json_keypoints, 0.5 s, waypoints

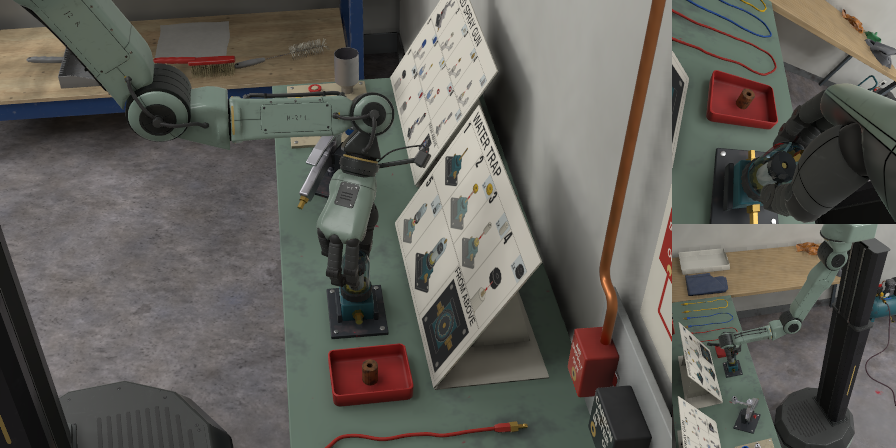R 537 -181 111, 1 0 -100, -62 -79 0, 41, tips 20 26 149, 31 86 150, 8 85 149, -14 51 68. Camera 261 -1350 1226, 16 75 -65, 97 -23 -3
{"arm": {"points": [535.5, -180.6, 231.0, 555.5, -157.1, 111.1, 517.8, -205.0, 110.9], "thumb": [20.4, 25.7, 148.5], "index": [30.8, 86.0, 149.6], "middle": [8.0, 85.4, 149.4], "ring": [-13.8, 51.4, 67.6]}}

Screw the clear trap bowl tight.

{"arm": {"points": [536.0, -181.2, 231.2, 558.0, -172.9, 111.2, 514.4, -190.1, 111.2], "thumb": [21.8, 45.8, 143.5], "index": [29.5, 76.1, 147.6], "middle": [7.8, 75.6, 146.5], "ring": [-13.7, 50.6, 68.1]}}
